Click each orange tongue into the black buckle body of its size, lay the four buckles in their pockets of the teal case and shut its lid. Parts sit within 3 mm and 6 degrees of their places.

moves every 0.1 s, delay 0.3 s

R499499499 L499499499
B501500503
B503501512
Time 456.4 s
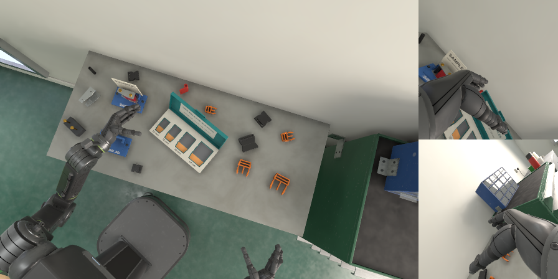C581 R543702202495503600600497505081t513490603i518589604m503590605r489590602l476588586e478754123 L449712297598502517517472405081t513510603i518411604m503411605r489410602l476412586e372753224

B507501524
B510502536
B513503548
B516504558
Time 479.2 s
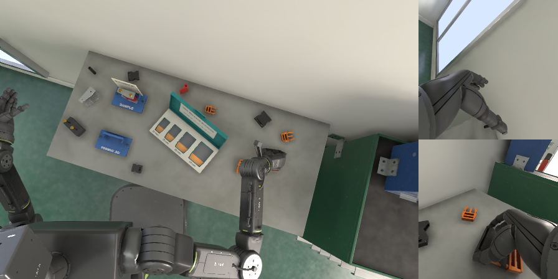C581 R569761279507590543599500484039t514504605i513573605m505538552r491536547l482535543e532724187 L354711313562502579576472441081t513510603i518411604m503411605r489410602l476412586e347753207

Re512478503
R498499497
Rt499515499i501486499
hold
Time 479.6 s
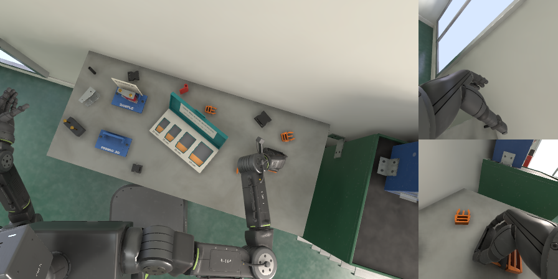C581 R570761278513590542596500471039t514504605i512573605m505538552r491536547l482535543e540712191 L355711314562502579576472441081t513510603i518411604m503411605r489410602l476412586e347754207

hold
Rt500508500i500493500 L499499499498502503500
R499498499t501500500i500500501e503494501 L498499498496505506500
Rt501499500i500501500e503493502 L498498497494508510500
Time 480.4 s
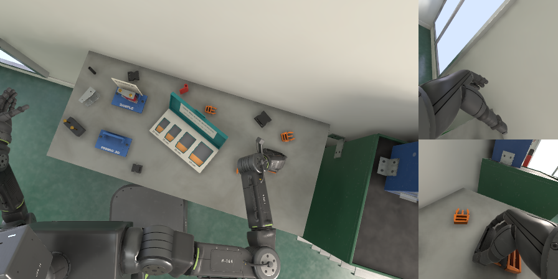C581 R570761277513590542596500471042t514503604i512575605m505538552r491536547l482535543e542709191 L355711313566510575574475438081t513510603i518411604m503411605r489410602l476412586e342752208

R500481499t499494500m500498506r500499503l500499502e506486500 L497497495490512518500
R500473499m500498506r500498506l501498505e509475501 L498497494491512518500e455466509
R500472499m500500505l501499503e510470502 L497497493491512519500e451458506
R499479499m500500504r500500503e508475502 L497498492492511519500e450451502
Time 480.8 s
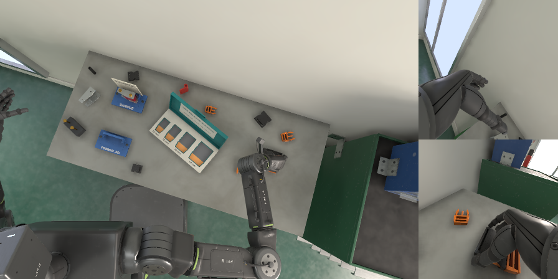C581 R570760277513590542596500471050t514497605i512582605m505537555r491535548l481534544e542708191 L354711312571531563570481431081t513510603i518411604m503410605r489410602l476412586e328745211

Rr500500502l500500501 L497498491492511520500e453447502
Rl500500501 L498498491493511520500e458445503
Rr500500502l500500501 L499497492493511520500e462442504
R500499499l500500501 L500498492493510520500e467440506
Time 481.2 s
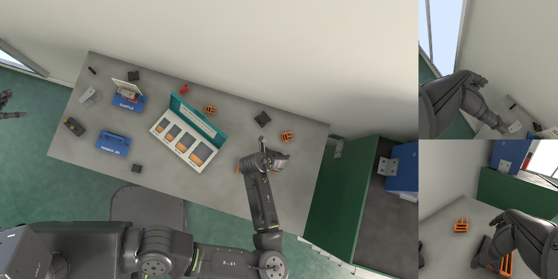C581 R570752277512590542596500471053t513495604i512584605m505536561r491534553l482533547e545700191 L354712309570552550563488424081t513510603i518411604m503410605r489410602l476412586e312732214

Rl500500501 L500497493494509520500e473439508
Rl500500501 L499498493495508517500e480449505
L499498494496506514500e486456505
Rl501500501 L499499496497504509500e491473502
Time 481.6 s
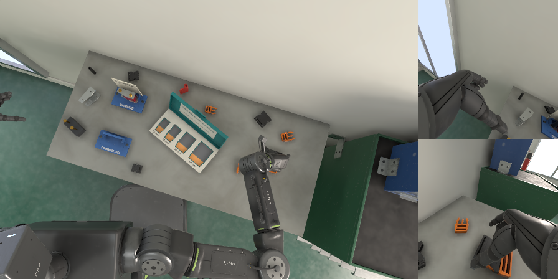C581 R569752277513590542596500471053t513495604i512584605m505536562r491534555l482533549e546698191 L353712307560570537556496417081t513510603i518411604m503410605r489410602l476412586e299714215

Le495485501
hold
hold
L499499499
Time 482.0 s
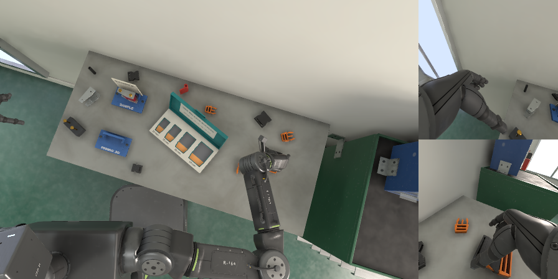C581 R569752277513590542596500471053t513495604i512584605m505536562r491534556l482533550e546698191 L353712305552580530551500414081t513510603i518411604m503410605r489410602l476412586e294699217

hold
B500500497
B500498487
B499496474
B499494460
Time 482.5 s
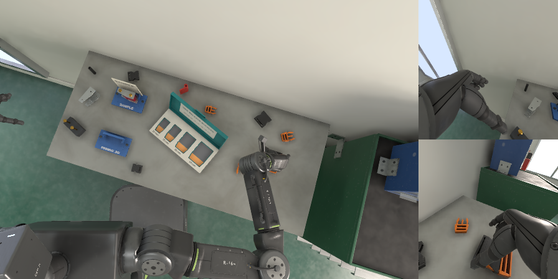C581 R570752277513590542596500471053t513495604i512584605m505536562r491534556l482533550e546698191 L353712305551581529550500414081t513510603i518411604m503410605r489410602l476412586e293698217

B499493448
B499491437
B498490430
B498489425
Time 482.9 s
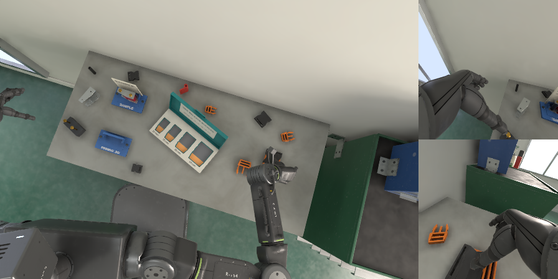C581 R578751264516590541593500462053t513495604i512584605m505536562r491534556l482533550e547698183 L365712310553581525543500409081t513510603i518411604m503410605r489410602l476412586e297698225

B497489423
B497489424
B498490428
B499491434
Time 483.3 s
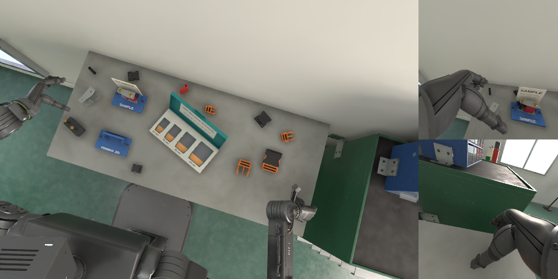C581 R593752234523590537585500447053t513495604i512584605m505536562r491534556l482533550e547698157 L391712317557581515526500403081t513510603i518411604m503410605r489410602l476412586e310698248

B499492443
B499493454
B499495467
B499497481
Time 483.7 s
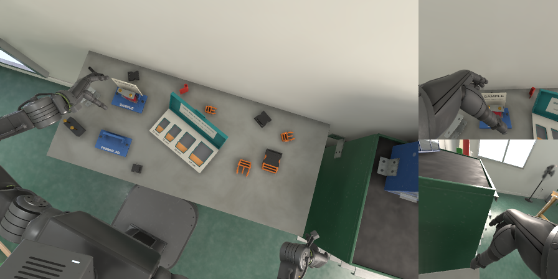C581 R602752195530590531571500430053t513495604i512584605m505536562r491534556l482533550e541698130 L423712319558581503505500400081t513510603i518411604m503410605r489410602l476412586e329697269

hold
hold
hold
hold
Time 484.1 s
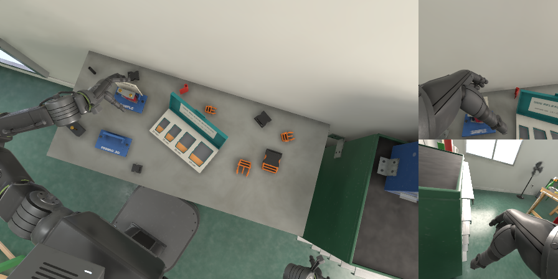C581 R604752175533590528564500423053t513495604i512584605m505536562r491534556l482533550e537698117 L439712318558581497494500400081t513510603i518411604m503410605r489410602l476412586e340697277

hold
hold
R497497504501496500500t500495499i501504499
R494495510502490501500i501505499
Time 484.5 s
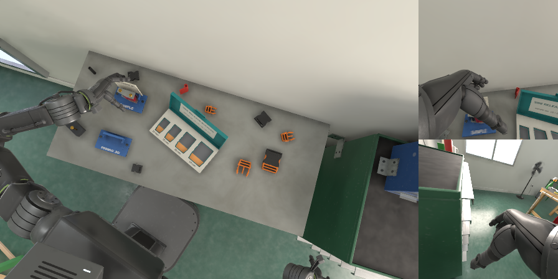C581 R604752176534590528564500423053t513495604i512584605m505536562r491534556l482533550e537698117 L438712318558581496494500400081t513510603i518411604m503410605r489410602l476412586e340698277

R491493517504484501500t500496499
R489492522505480502500
R487491525506477503500e487512493
R487490526506476503500e488513495
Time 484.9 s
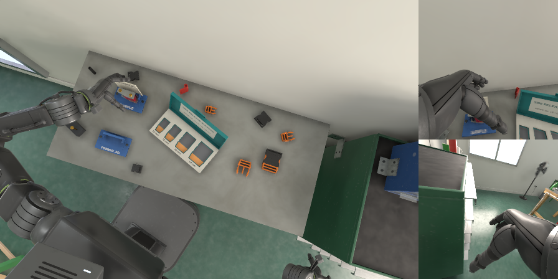C581 R603751178531590531568501427059t513490604i513588604m505536562r491534556l482533550e536699117 L438712318558581496494500400081t513510603i518411604m503410605r489410602l476412586e340698277

R487490527506475504500e489516497
R488489528506475504500e493512499
R488490528506475504500e496509501
R488490528506475504500e499508503
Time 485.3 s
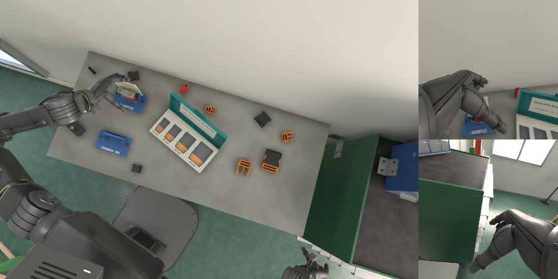C581 R599748186519589542584508447059t513490603i513588604m505536562r491534556l482533550e533701115 L438712318558581496494500400081t513510603i518411604m503410605r489410602l476412586e340698277

R488491527505475504500e501507504
R489492525505475504500e504502504
R491493523506475503500e505497503
R493495520507475501500e506494503
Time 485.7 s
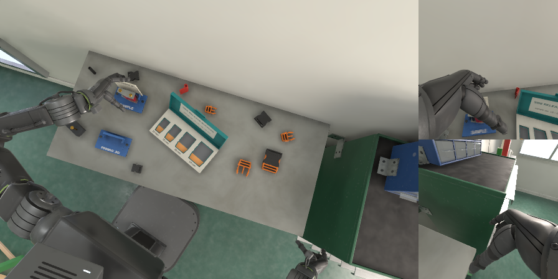C581 R595746195503587550594514469059t513490603i513588604m505536562r491534556l482533550e531705115 L438712318558581497494500400081t513510603i518411604m503410605r489410602l476412586e340697277

R494497518508475500500
R495498515508476499500
R497500512509476498500
R498501510510477498500
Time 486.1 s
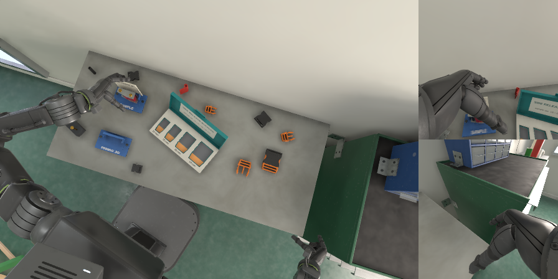C581 R591743204484583553598518501059t513490603i513588604m505536562r491534556l482533550e533705116 L438712318558581497494500400081t513510603i518411604m503410605r489410602l476412586e340697277

R499502510510477498500
R498502511510477498500
R497503516509476498500
R494504523508476498500
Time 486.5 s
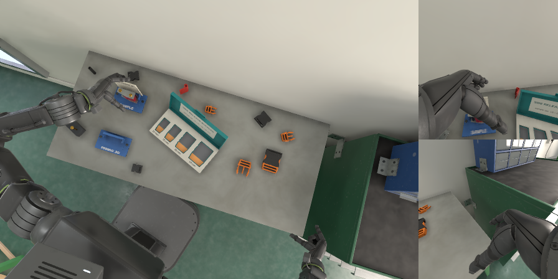C581 R589743208470578555594516530059t513490603i513588604m505536562r491534556l482533550e534704117 L438712318559581496494500400081t513510603i518411604m503410605r489410602l476412586e340698277

R490505534506475498500
R486506544505475497500
R482508554502476496500
R479509561500477494500
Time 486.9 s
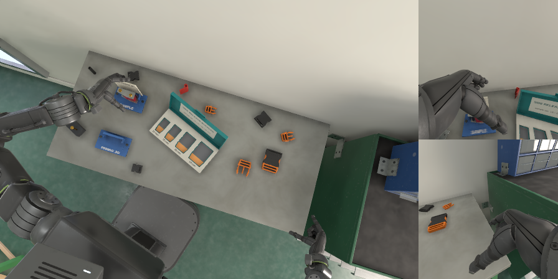C581 R588745214456573552583510555059t513490603i513588604m505536562r491534556l482533550e538704121 L438712318558581497494500400081t513510603i518411604m503410605r489410602l476412586e340698277

R476509566499478493500
R475509570499479492500
R473509572499479492500
R473509573499479492500
